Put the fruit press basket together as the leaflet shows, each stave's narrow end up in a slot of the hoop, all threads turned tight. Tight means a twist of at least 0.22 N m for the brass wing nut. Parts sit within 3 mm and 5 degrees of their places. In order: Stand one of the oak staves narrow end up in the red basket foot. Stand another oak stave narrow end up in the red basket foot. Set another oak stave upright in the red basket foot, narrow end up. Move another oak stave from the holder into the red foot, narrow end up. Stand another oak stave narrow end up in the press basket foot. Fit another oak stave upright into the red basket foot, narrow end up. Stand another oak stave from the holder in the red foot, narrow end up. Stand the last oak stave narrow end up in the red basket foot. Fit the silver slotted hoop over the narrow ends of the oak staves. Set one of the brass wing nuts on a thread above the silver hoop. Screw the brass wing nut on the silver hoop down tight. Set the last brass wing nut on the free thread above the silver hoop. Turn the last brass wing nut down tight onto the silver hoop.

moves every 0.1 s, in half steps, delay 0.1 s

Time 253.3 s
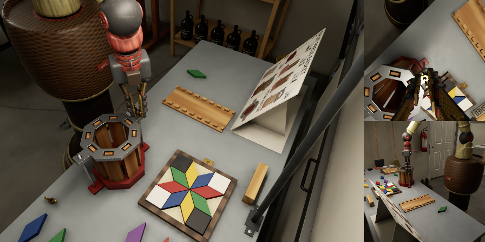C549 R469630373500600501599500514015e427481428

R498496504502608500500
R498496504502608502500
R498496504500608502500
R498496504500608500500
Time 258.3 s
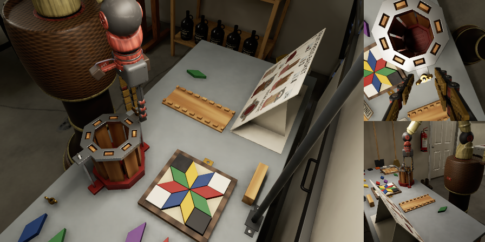C549 R469630373500600501435500576048e426482428

R500496502498392498500
R500496504500394498500
R500496504500396500465
R500498502498408500500
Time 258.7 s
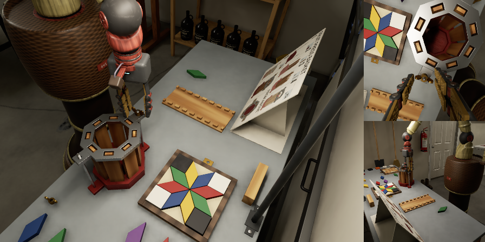C549 R469630373500600501400500509048e426482428

R500498502498424498500
R498496502500456498500
R498496502500484500500
hold
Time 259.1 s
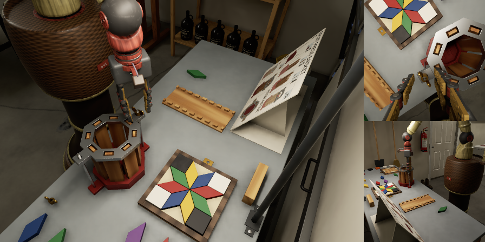C549 R469630373501600501410501456040e426482428

R500498504500506500500
R498496502500528500500
R500496502500556500500
R500494502500584500500
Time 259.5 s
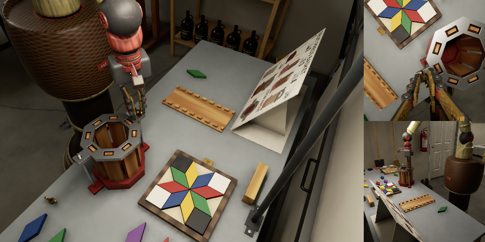C549 R469631373500600501407501463016e426482428

R500496500500600500500
R498496500500606500496
R498496502502608502500
R498496502502608502500
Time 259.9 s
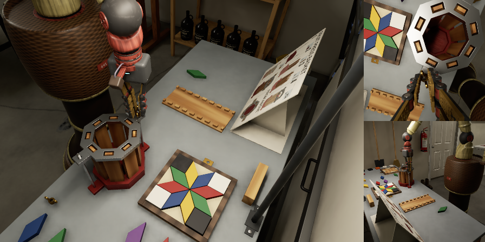C549 R469631373501600501407501537015e426482428

R498496502502608502500
R496496502500608500500
R496496502500608500500
R496496504502608502500
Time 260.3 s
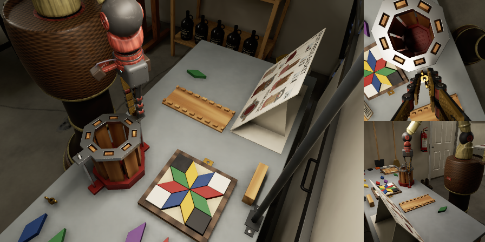C549 R469631373501600501459500591015e426482428

R496496504502608502500
R496496504502608500500
R496496504500610500500
R496496504502610502500
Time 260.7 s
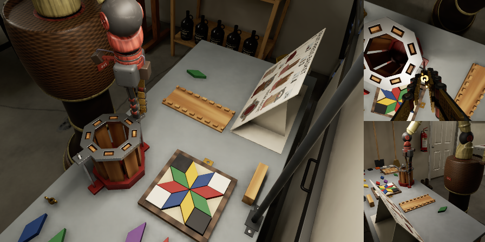C549 R469631373501600501535499594015e426482428

R496496504502608502500
R498496504502608500500
R498496504500608500500
R498496504502608500500
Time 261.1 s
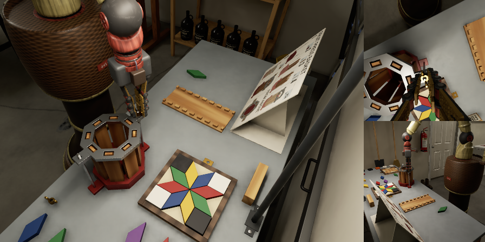C549 R469631373500600501591499542015e426482428

R498496504502608500500
R498496504502608500500
R498496504500608502500
R498496504500608502500
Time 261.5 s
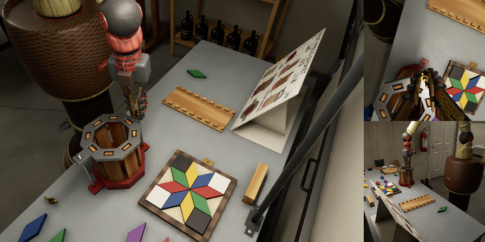C549 R469631373501600501594500467015e426482428

R498496504500608500500
R498496504502608500500
R498496504502608500500
R498496504502608502500
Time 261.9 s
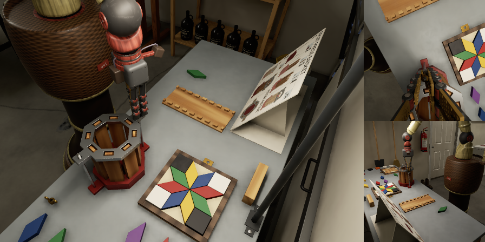C549 R469631373501600501553501415015e426482428

R498496504500610502500
R498496504500610502500
R498496504500606500500
R498496504500592500500
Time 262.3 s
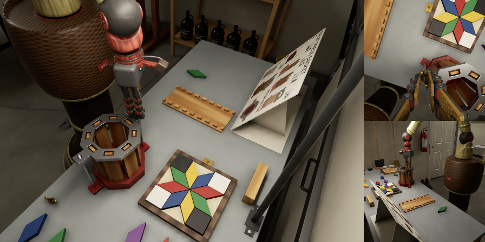C549 R469631373500600501477501403015e426482428

R498496502500574502533
R498496502502544502500
hold
R498496502500502500500
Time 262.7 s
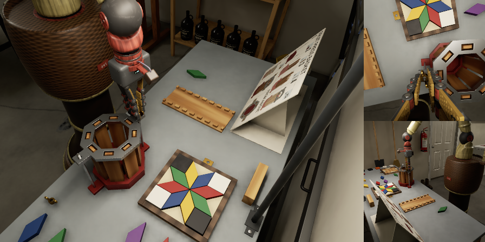C549 R469631373500600501431501428015e426482428

hold
hold
hold
hold
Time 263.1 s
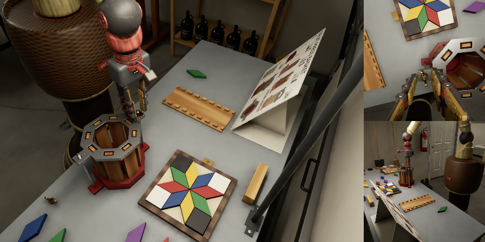C549 R469631373500600501431501428042e426482428

hold
hold
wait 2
R500496504500474500500
R500496502500444500500
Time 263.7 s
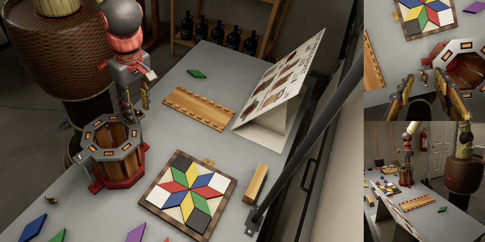C549 R469631373500600501431501428048e426482428

R498498502498418498500
R498498502498402498500
R498496504500396500500
R500496502500394500500
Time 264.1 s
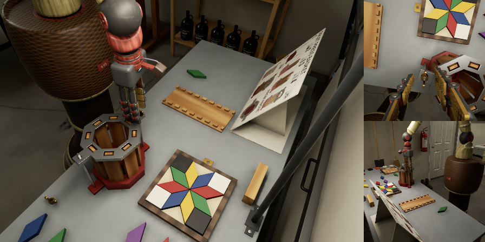C549 R469631373501600501486501401048e426482428

R500498502500394498500
R498498502500394498500
R498496502498394500500
R498496502498394500500
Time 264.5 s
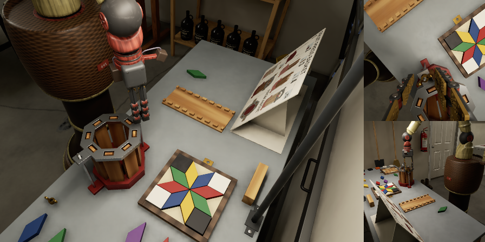C549 R469631373500600501558501419048e426482428

R498496502498394498500
R498498502500394498500
R498498502500396500500
R498496502500396500500
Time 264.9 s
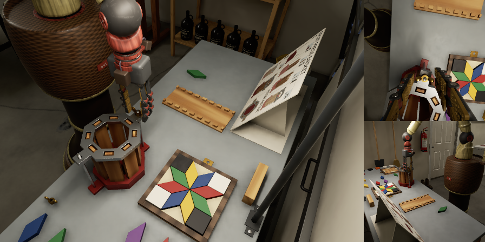C549 R469631373500600501598500481048e426482428

R500496502498394500500
R500496502498396498460
R498498502500408498460
R498496502500428500460
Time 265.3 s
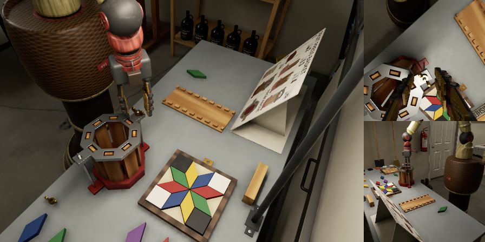C549 R469631373500600501585499553048e426482428

R498496502500458500500
R500496502498484500460
R498498502498498500462
R498498502500506500500
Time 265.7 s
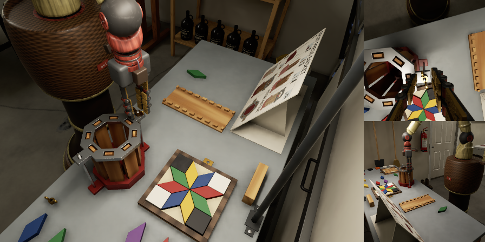C549 R469631373500600501568499573025e426482428

R498496502500528500500
R500496502500556500500
R500496502500584500500
R500496502500598500500
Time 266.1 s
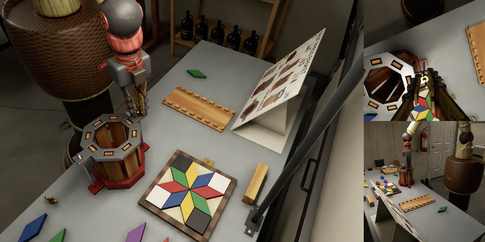C549 R469631373500600501585499552015e426482428

R498496502500594500500
R498496502500580500500
R498496502502564500500
R498496502502548500500
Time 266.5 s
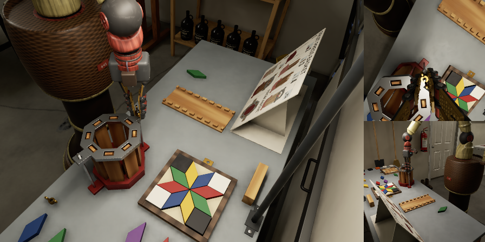C549 R469631373500600501600500493015e426482428

R498496502500530500500
hold
hold
hold
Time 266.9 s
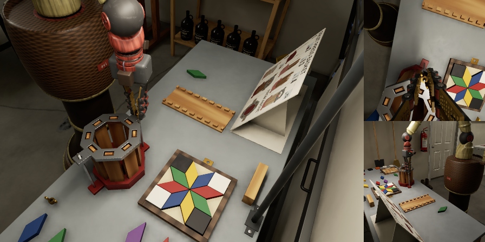C549 R469631374500600501597501476015e426482428

R496496502500502498513
hold
hold
hold
hold
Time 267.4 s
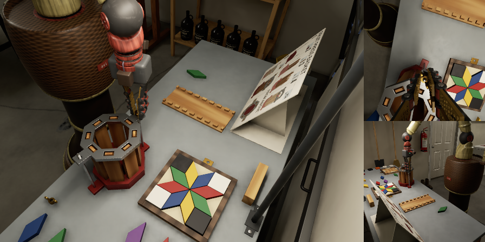C549 R469631373500600501597500476021e426482428

hold
R500492502
R500484502
R498468500
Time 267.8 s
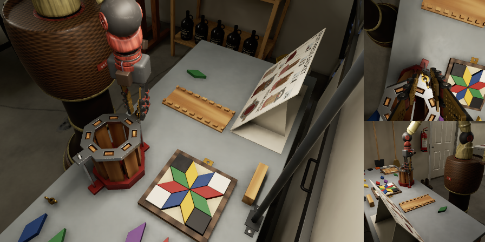C549 R469630373500600501597500475028e426481429

R494452500
R480446489500508500500
R459454472500520500500
R434468452500534500500
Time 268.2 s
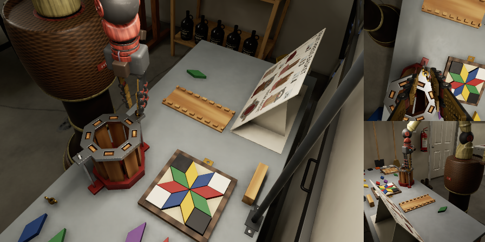C549 R467622372500600501596500473028e423478431

R412482435500546502500
R401490422500552502500
R397492420500552502500
R397492422500552502500
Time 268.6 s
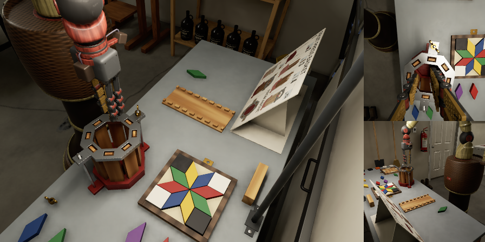C549 R449618357501600501582500442028e412477425

R401496426498554502500
R406506433498554502500
R414522439498554502500
R424538443498552502500
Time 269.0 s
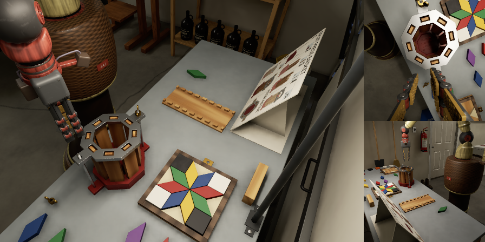C549 R429619342501600501554501416028e404481416

R434552450498552502500
R444566456498554502500
R449580464498554502500
R459596470498552502500
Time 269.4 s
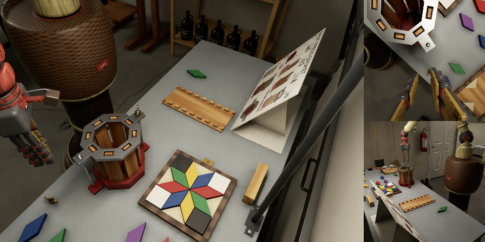C549 R416631331500600501518501402028e400491404

R467608477498552500500
R475608483498550500500
R480598487498542502500
R486574491498532502500
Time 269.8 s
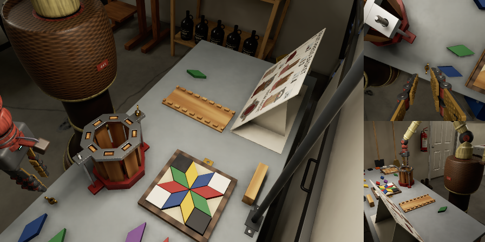C549 R409653326501600502482502402028e398506393

R490548496496522500500
R496524500496512500500
hold
hold
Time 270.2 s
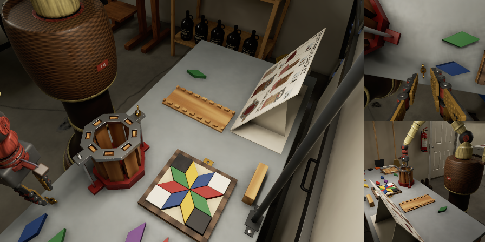C549 R407662324500600500469500405028e398511391

R500496502
hold
hold
R500500502
R500506504
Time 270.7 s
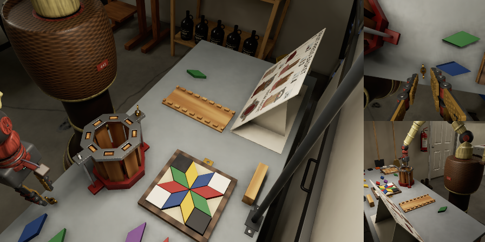C549 R407663324500600500469500405028e398512391

R502516506
R504524506
R504530506
R502530504
